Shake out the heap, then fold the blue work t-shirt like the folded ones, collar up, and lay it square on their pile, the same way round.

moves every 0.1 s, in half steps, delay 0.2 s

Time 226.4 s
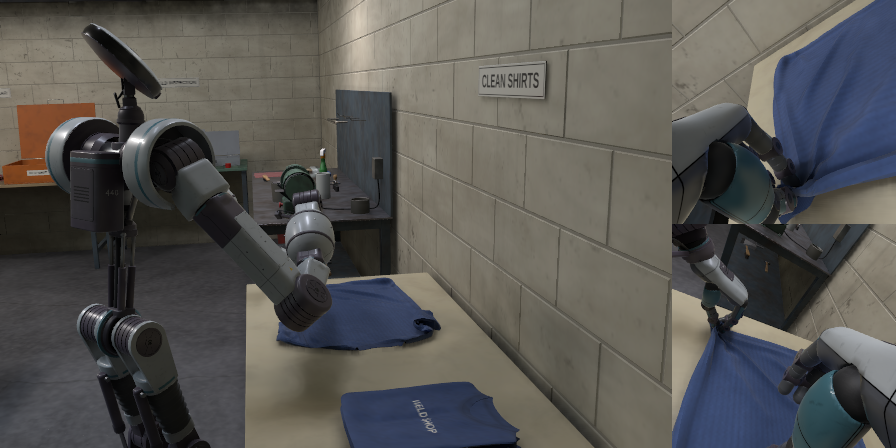C512 R478642768501600502522497597061t521517653i530598655m506599654e478633636 L448682837506600503405507469000t523449652i534432655m505437653e334555843

R473500475
R478500478
R481504482
R487502487498498501500
hold
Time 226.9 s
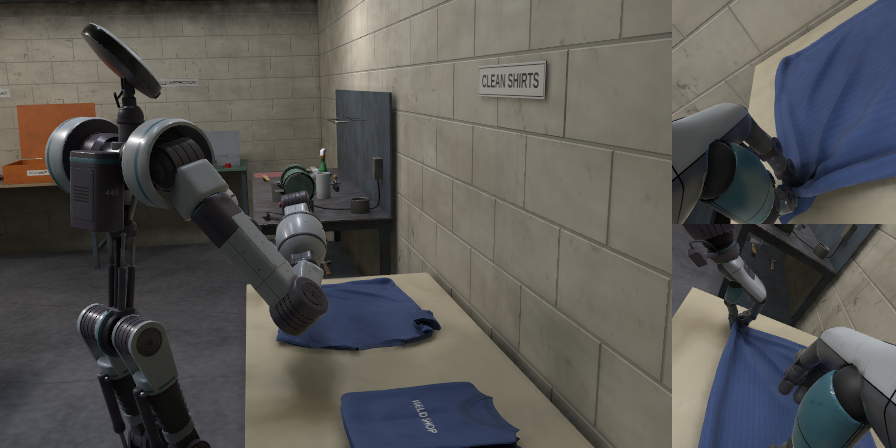C512 R471643762501600501521499598061t521517653i530598655m506599654e476633630 L448683837506600502405507469000t523449652i534432655m505437653e334556843

R496500498498500501500
hold
hold
hold
hold
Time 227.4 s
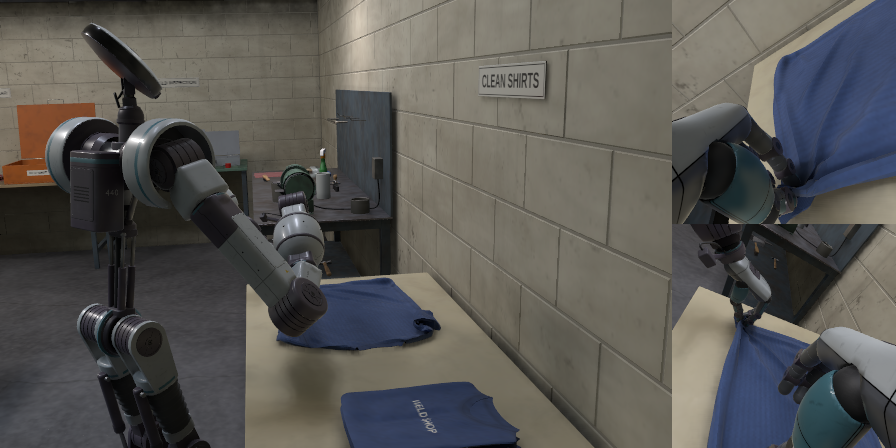C512 R470643760500600500521500598061t521517653i530598655m506599654e476633630 L448683837506600503405507469000t523449652i534432655m505437653e334556843

L498500501 B500501499
L497500502 B500501498
L494500502500498500500 B501502496
R500500500 L492500503 B501503495
L492500503500498500500 B501504493
L491502504500496500500 B501504492
L488502503 B501505491
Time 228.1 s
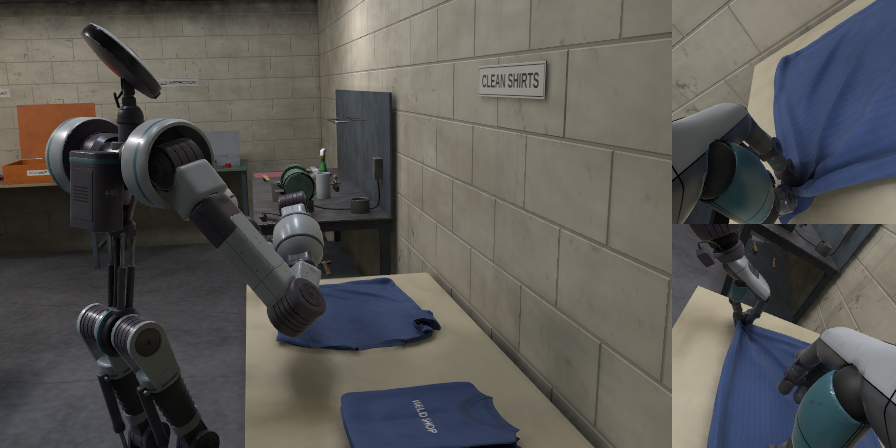C512 R470643760500600500522500598061t521517653i530598655m506599654e474633629 L448682838506600503405507469000t523449652i534432655m505437653e333556845

L485500503500496500500 B501506491
L486500504500496500500 B501506489
L483500504500494500500 B501507488
L483500507500494500500 B502507486
L481500508500494500500 B502508485
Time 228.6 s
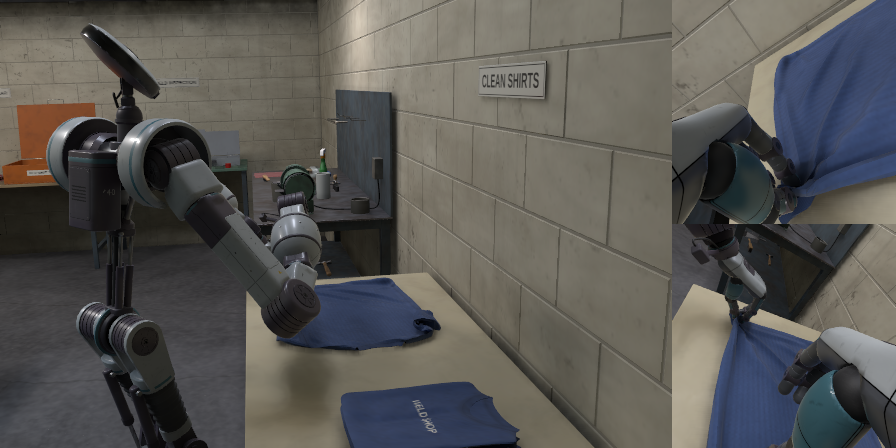C512 R470643758500600500526500597061t521517653i530598655m506599654e470633627 L448683837507600502405507469000t523449652i534432655m505437653e333557848

L481500508500494500500 B502509484
L479502504500494500500 B502510483
L476500507500494500500 B502510482
L474500508500492500500e479498504 B502510481
L474500508500492500500 B502511481
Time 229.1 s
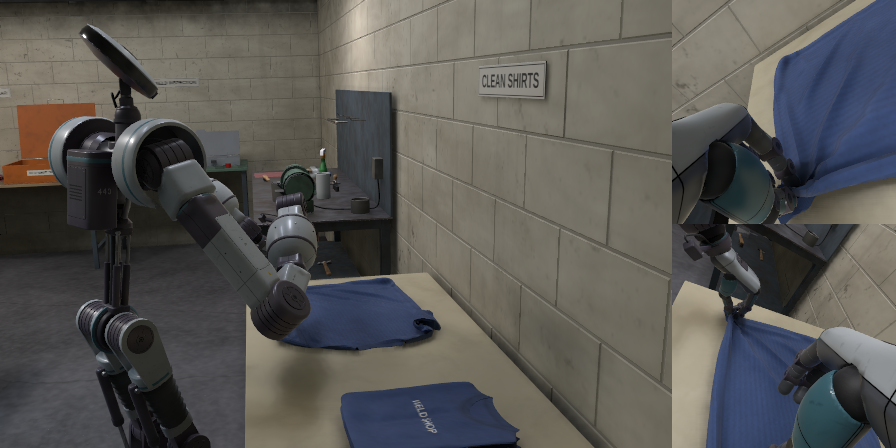C512 R471643755500600500531500595061t521517653i530598655m506599654e463633624 L448683837507600503405507469000t523449652i534432655m505437653e333558854

L476500507500492500500 B503512480
L472500509500492500500 B503512479
L471502510500492500500 B503512478
L469502508498490501500 B503513477
L469500508500490500500 B503513476
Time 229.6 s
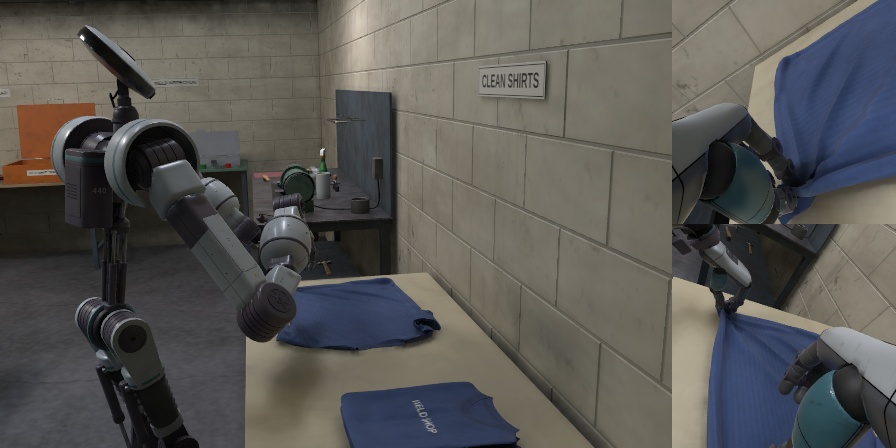C512 R471643752500600500537500593061t521517653i530598655m506599654e454633621 L448683838507600503405507469000t523449652i534432655m505437653e334559861

L471498510500490500500 B503514476
L468502509501490502500 B503514475
L469500511501490502500e474500505 B503514475
L467502508500490500500e473500503 B503514474
L468500509500490500500 B503514474
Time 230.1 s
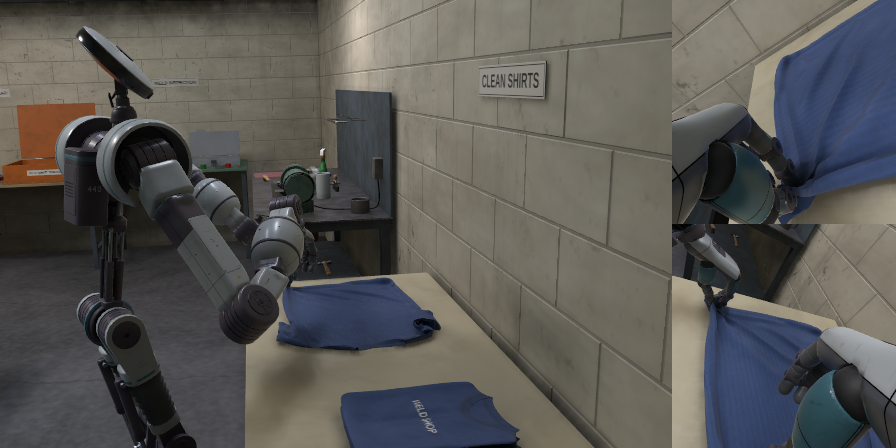C512 R472643747500600500545500589061t521517653i530598655m506599654e443633619 L448682837507600503405507469000t523449652i534432655m505437653e337561870

L468500509500490500500 B503515474
L463502510500490500500 B504515474
L463502510500490500500 B504515473
L467500512500488500500 B504515473
L468502509498488501500 B503515473
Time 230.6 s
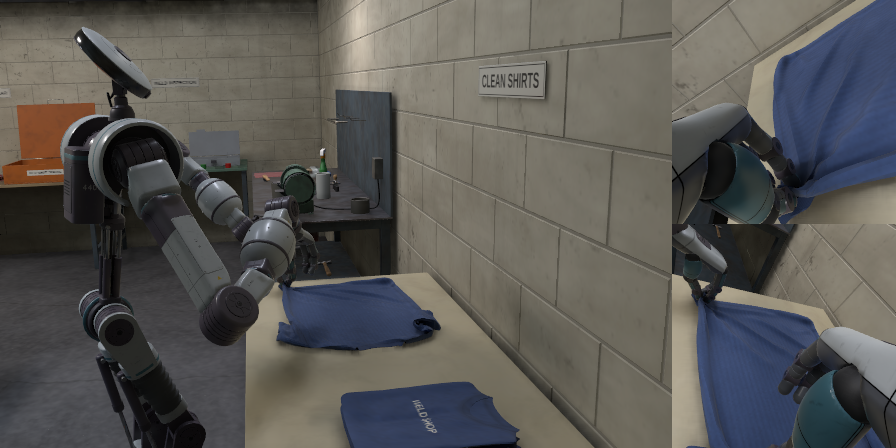C512 R471643742500600500553500585061t521517653i530598655m506599654e432633617 L448683837507600502405507469000t523449652i534432655m505437653e341562879

L465500509501490502500 B503515473
L465498509501490502500e476498507 B503515473
L465500509500490500500e477500506 B503515473
L466502511500488500500 B503515474
L466502511500490500500 B504515474
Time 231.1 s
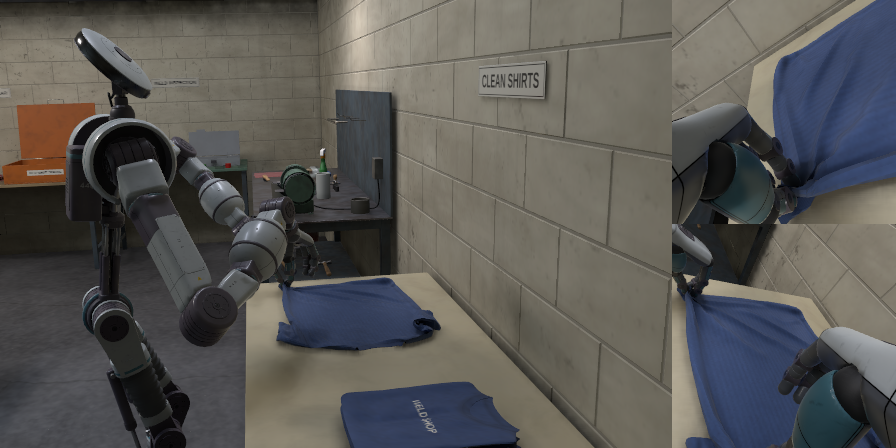C512 R471643737500600500561500579061t521517653i530598655m506599654e419633616 L448682837506600502405507469000t523449652i534432655m505437653e346563888

L468500509500490500500 B504515474
L468502509500490500500 B503514474
L468502509501490502500 B503514475
L468500509501490502500 B503514475
L469498508500490500500e480498506 B503514476
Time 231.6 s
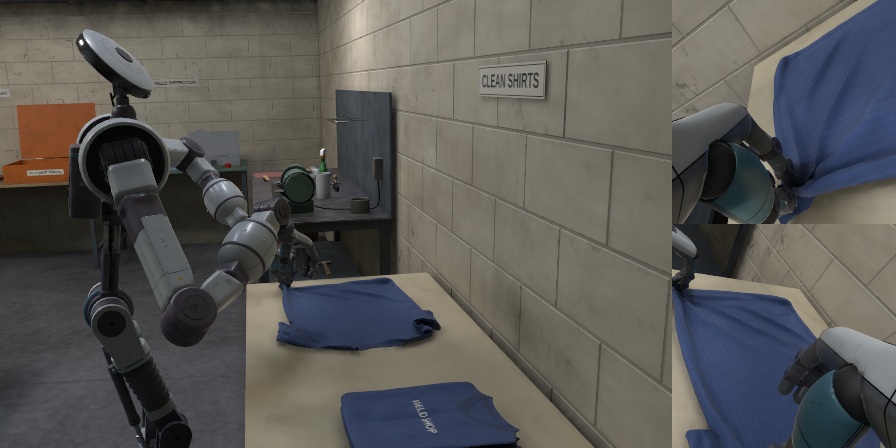C512 R470643733500600500568500573061t521517653i530598655m506599654e407633617 L448683837507600502405507469000t523449652i534432655m505437653e352564896

L472502509500490500500 B503513477
L472500509500492500500 B503512478
L472500509500492500500 B503512478
L474500508501492502500 B503512478
L473502506501492502500 B502512479
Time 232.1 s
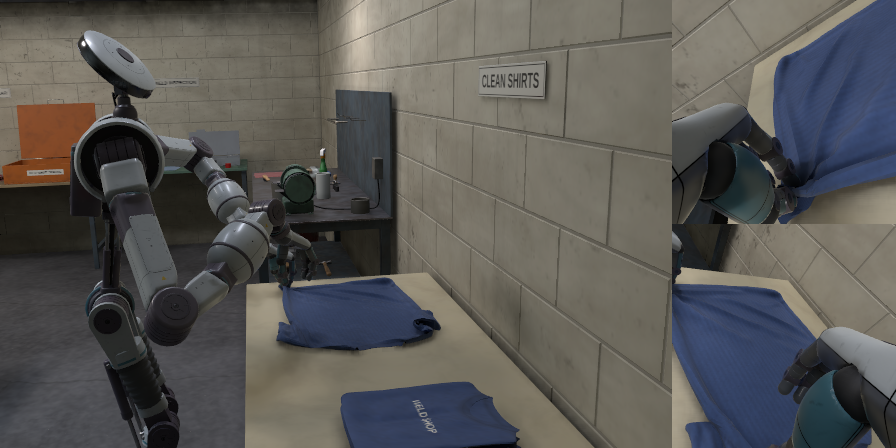C512 R469643729500600500574500567061t521517653i530598655m506599654e397633619 L448683838507600502405507469000t523449652i534432655m505437653e359564903

L474502508500492500500 B502511480
L476500507500492500500 B502510482
L479498504500492500500 B503510483
L482500505500494500500e491498504 B502509484
L480502506500494500500e491498504 B502509484
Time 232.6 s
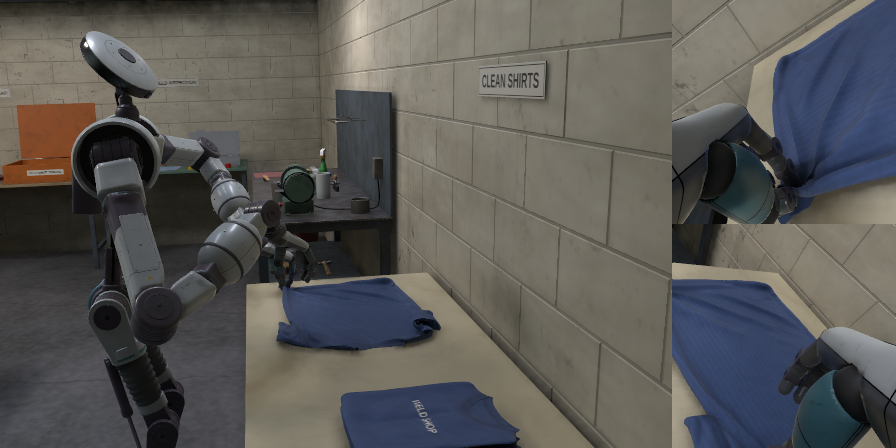C512 R467643725500600500578500562061t521517653i530598655m506599654e388633620 L448682837507600502405507469000t523449652i534432655m505437653e366566908

L481500508500494500500 B502508485
L482500505501494502500 B502508487
L485502503501496502500 B501507488
L487502502500496500500 B501506489
L488500503500496500500 B501505490
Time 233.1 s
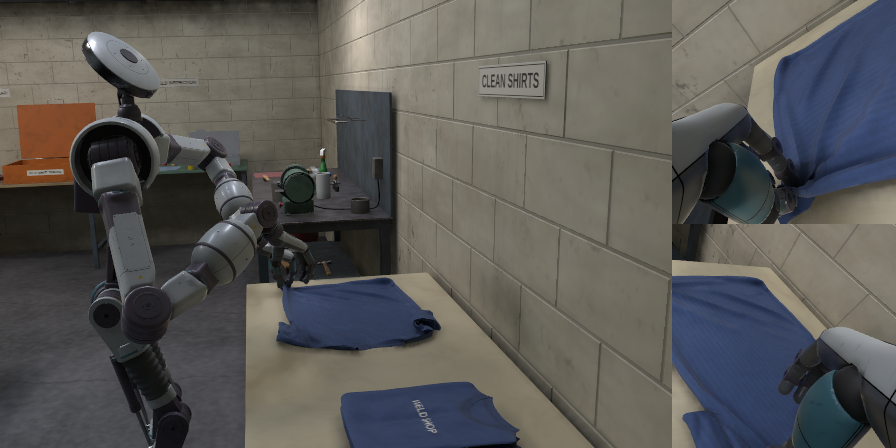C512 R466643723500600500582500558061t521517653i530598655m506599654e382633622 L448683837506600502405507469000t523449652i534432655m505437653e372566911

L491498504500496500500 B501505492
L492500503 B501504493
L492500503500498500500 B501503494
L492500503 B501502495
L496500501500498500500 B500502496
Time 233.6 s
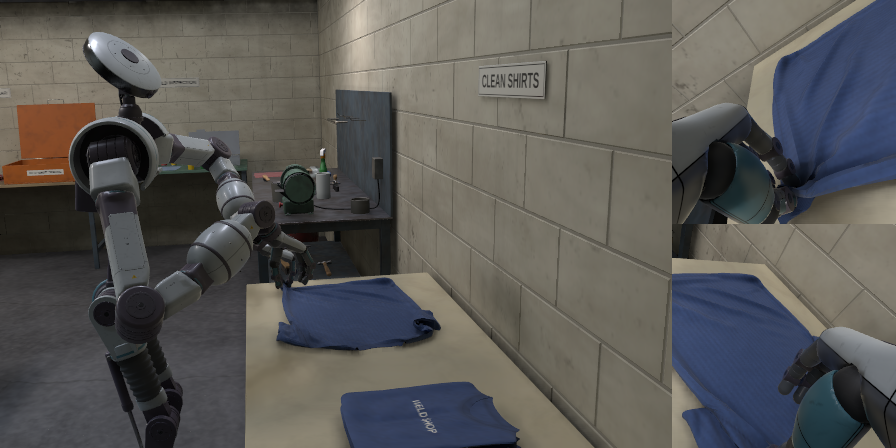C512 R465643721500600500583500555061t521517653i530598655m506599654e378633623 L448683837507600502405507469000t523449652i534432655m505437653e375566913

hold
hold
hold
hold
R500502500
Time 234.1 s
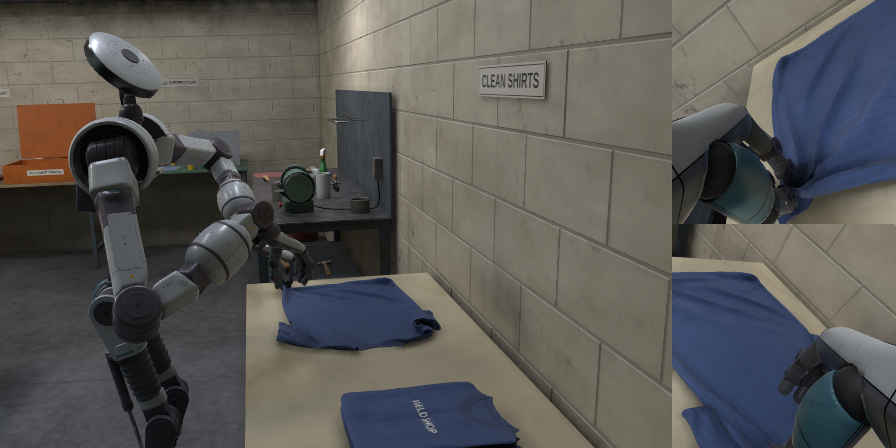C512 R465643721500600500584500554061t521517653i530598655m506599654e378633624 L448683837507600502405507469000t523449652i534432655m505437653e375566914

R499508498500502500500t500503500i500497500m500497500
R499518496500504500500t501507500i499495500m500498500
R498538494500510500500t500501500i500499500m500499500
R497556492502514499500t500502500i500498500m500499500
R496568491501516497500t500499500i500501500
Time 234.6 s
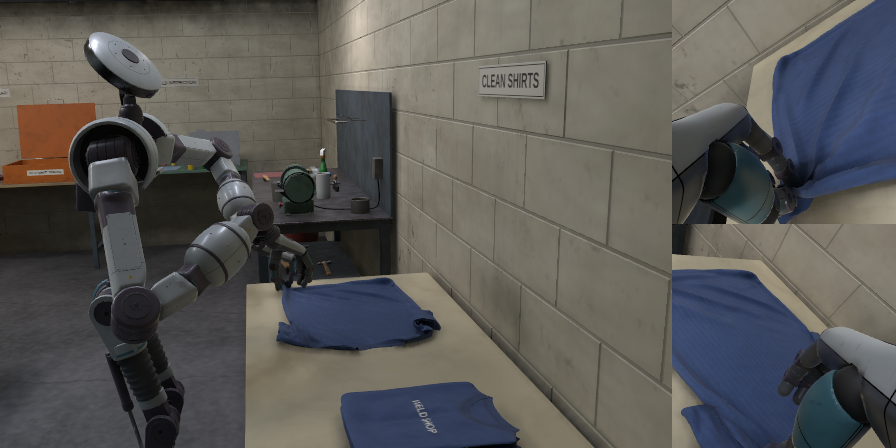C512 R465647720500600500586500552054t522522653i530595655m506597654e375634624 L448683837507600502405507469000t523449652i534432655m505437653e375566914

R497572488501518497500i500499500
R496576491499520498500m500499500
R497576492499518498500
R498576494499514498500
R499574496501512497500
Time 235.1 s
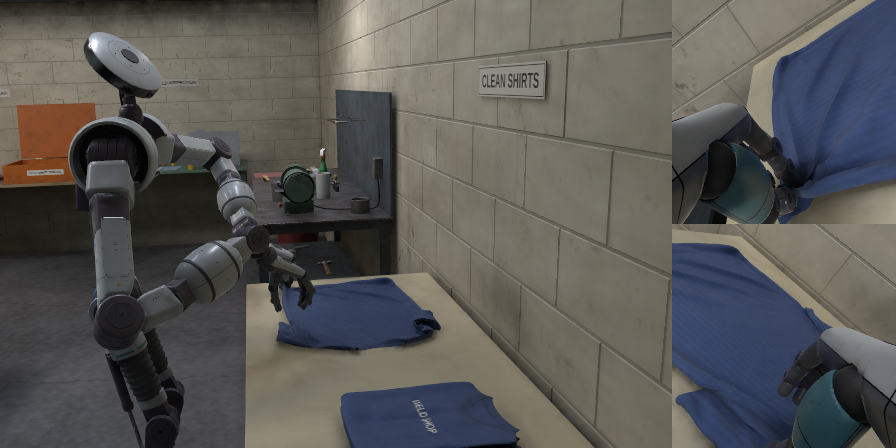C512 R464667718501600500593499537054t522521653i530595655m506595654e362640627 L448683837507600502405507469000t523449652i534432655m505437653e375566914

R498572497501508497500
R498564497499506498500
R499548498500504500500
R498530501
R500514500
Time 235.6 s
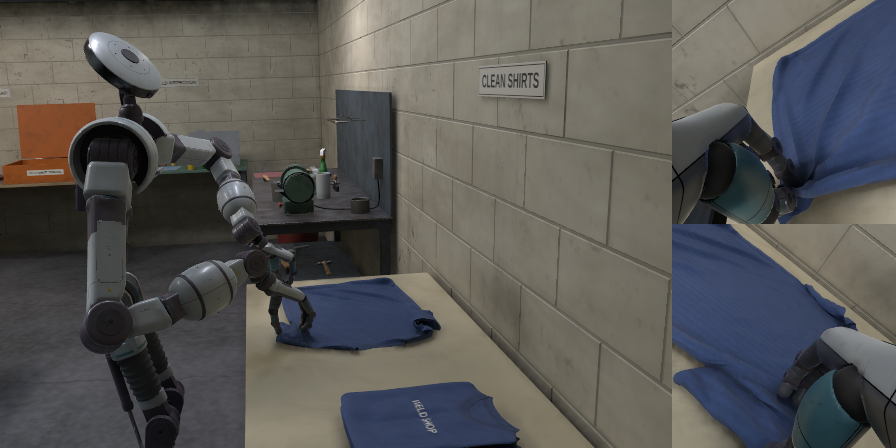C512 R464681717501600500595499531054t522521653i530595655m506595654e354644631 L448683837507600502405507469000t523449652i534432655m505437653e375566914

hold
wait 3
R500502500
R500506500
R500510500
R500510500
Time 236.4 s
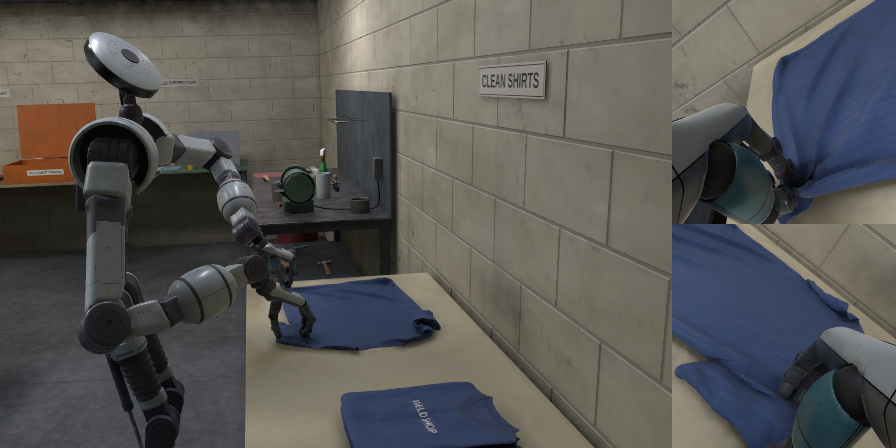C512 R464683717501600501595498531054t522521653i530595655m506595654e353644631 L448683837507600502405507469000t523449652i534432655m505437653e375566914

R500510500
R500508500t499500500
R500506500
Ri500501500
hold
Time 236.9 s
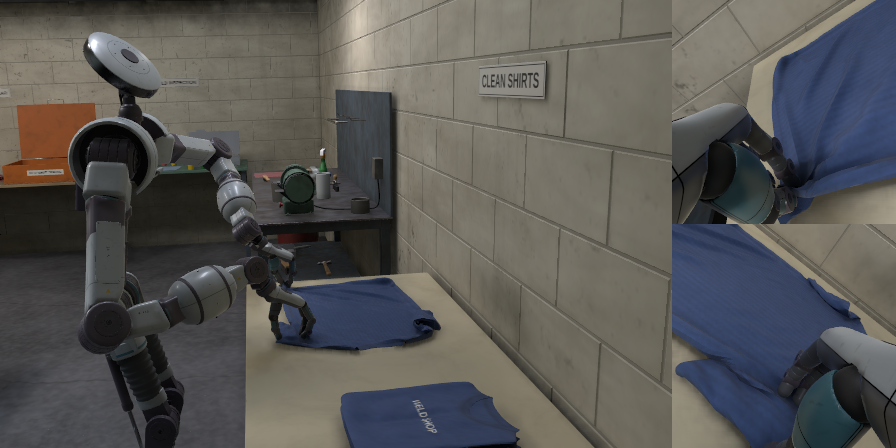C512 R464684717501600501595499531054t521521653i530595655m506595654e353644631 L448683837507600502405507469000t523449652i534432655m505437653e375566913

R500504500t500499500
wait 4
Rt500503500i500497500m500497500
Rt500505500i500495500m500495500
hold
R500506500t500505500i500495500m500495500
Rt500504500i500495500m500495500
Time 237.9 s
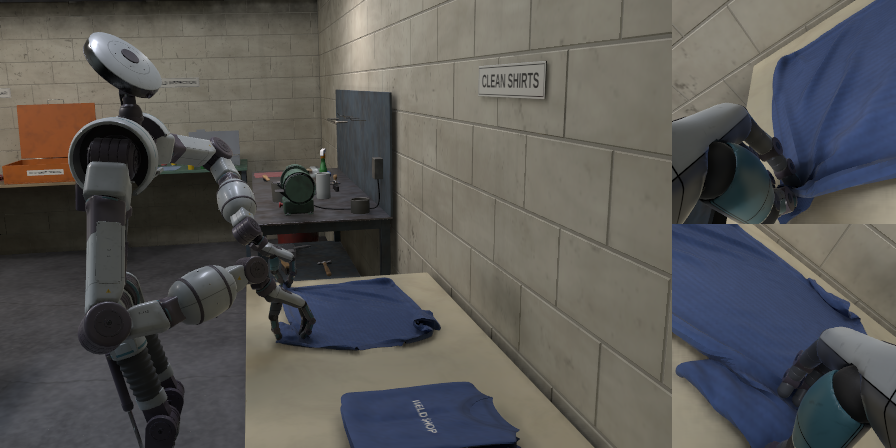C512 R464684717501600501595499531049t521522653i530592655m506592654e353644631 L448683837507600502405507469000t523449652i534432655m505437653e375566914

Rt500504500
Rt500505500
Rt501505500
R502504499t501513498i500492498m500496499
Rt502524494i500484496m500492498
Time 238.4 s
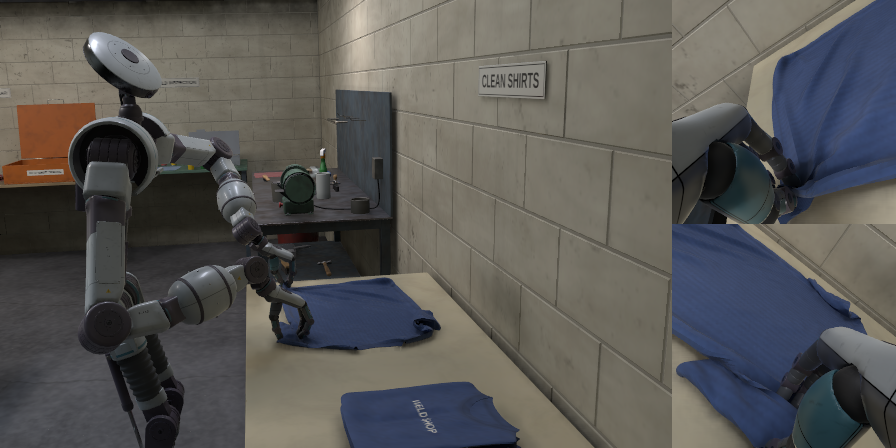C512 R464684717501600501595499531041t521526654i530587655m506586654e353644632 L448683837507600502405507469000t523449652i534432655m505437653e375566914

Rt503533490i500478494m500488497
R500504500t503527491i500482495m500489497
Rt502518494i499486496m500491498
R499504498t502517494i499486495m500493498
R500504500t502518493i499484495m500493499
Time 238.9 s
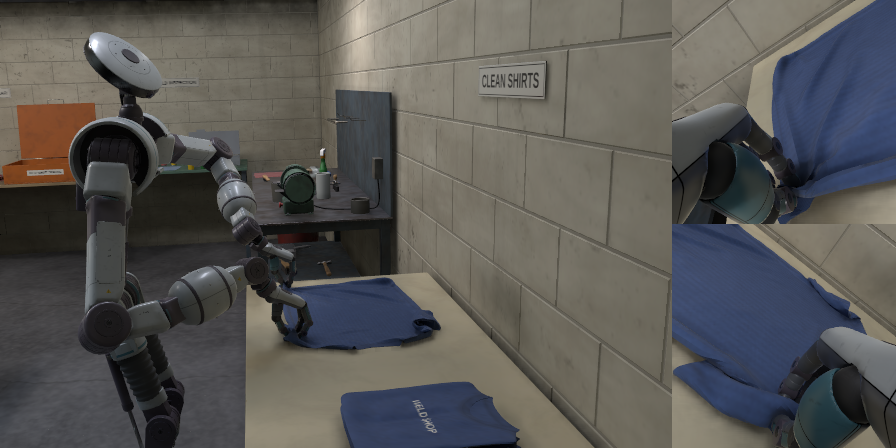C512 R464685717501600501595499531004t523549648i530572652m506575651e353644632 L448683837507600502405507469000t523449652i534432655m505437653e375566914

R500506500t502517494
Rt502513496i500487496
Rt501509497i500490497m501496499
Rt502518494i500484495m501493498
Rt503522491i499481493m501491497
Rt503524491i499481493
R497506499t503525490i499480492m500491496
R499506498
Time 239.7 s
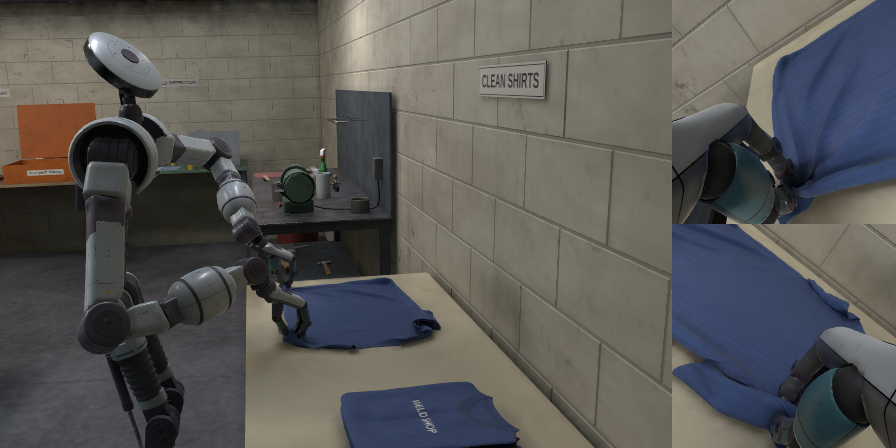C512 R464685717502600501595498531002t522548650i529571653m506571653e353644632 L448683837507600502405507469000t523449652i534432655m505437653e375566914

Rt503525489i500479491m500490496
Ri501478491
hold
Rt504526489m501490496
hold
R498506501
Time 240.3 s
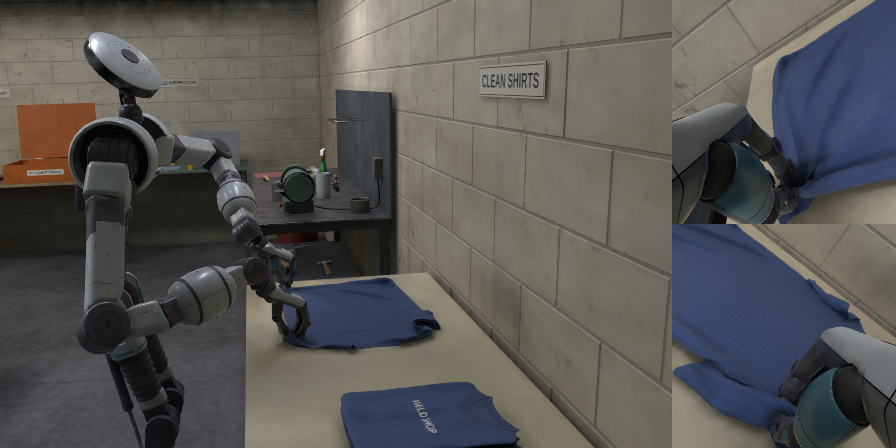C512 R464685717502600501595498531002t523548651i532570654m506570654e353644631 L448683837507600502405507469000t523449652i534432655m505437653e375566914

Ri497478491m500489495
hold
R500502500t502527488 L500496500
R502498499t504528488 L502492499
R503490498498502501500 L503486501
R504482499i502477490 L504482499499502503500
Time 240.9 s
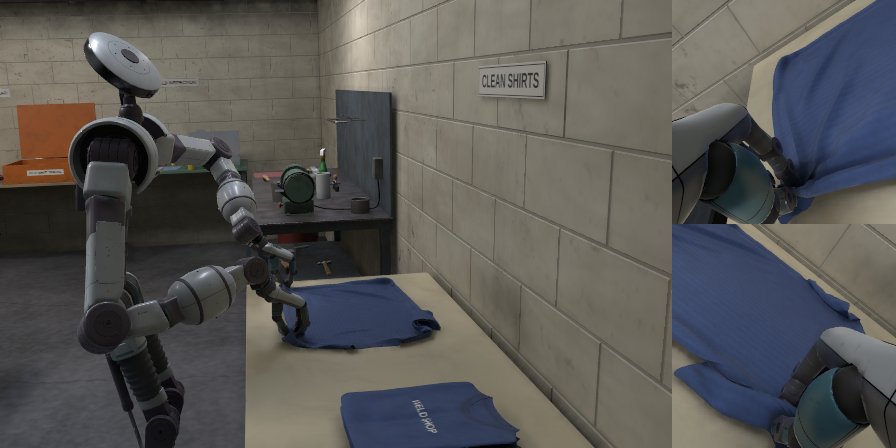C512 R464684717502600501595498531002t521548651i527570654m505569653e353644631 L448682837507600502405507469000t523449652i534432655m505437653e375566914

R507472500498502501500 L507476503
R508468502498502501500 L508472502499504503500
R514464503499504503500m501490496 L511468505499504503500
R520462501499504503500 L515464504498504504500e496472505
R527460501498504504500t505529488 L523464506497504507500
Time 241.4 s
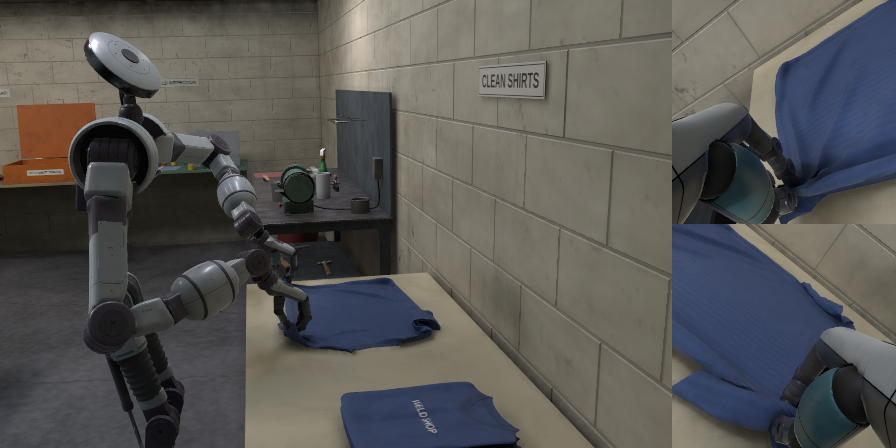C512 R467676717500600500596500529002t520548651i525570654m505568654e357645632 L450675838505600502404505472000t523449652i534432655m505437653e373563915

R533462502498504504500m501490495 L531466506497504507500
R541464504499504506500 L539466508497502507500
R547468505499504506500 L544468509497502507500
R552476506497504507500 L549474508498504508500
R552484506 L552482509498504508500e529478490
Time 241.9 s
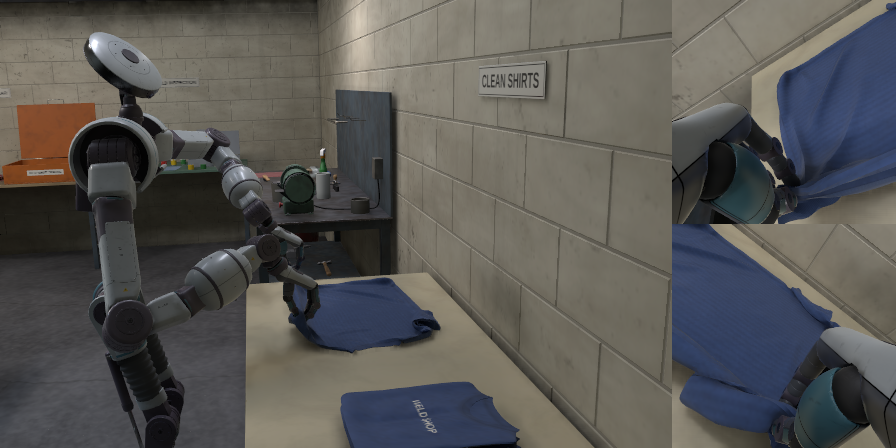C512 R475668718497600499597503526001t520548651i525570654m506568654e369645637 L458667839500600499403500474000t523449652i534432655m505437653e374556916

R554490505498504504500i504476491 L553490508500504507500e533480488
R554496505499504506500 L553494508499504506500e533484485
R555496507499504506500t505530487i504476490m501489495 L553496508497504507500e533486485
R553500508499504506500 L554500509498504508500e535486484
R552502506499504506500i503476490 L553502508498504508500e538490482
